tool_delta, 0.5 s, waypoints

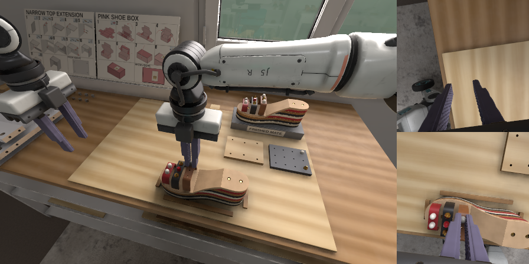R -18 369 264, 0 100 0, 97 0 -25, 8. L -333 329 304, 0 100 0, 24 0 97, 40. Base. Camera 480, 0 70 71, 100 0 0

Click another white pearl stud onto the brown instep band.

R500501516500500500492 L500500500
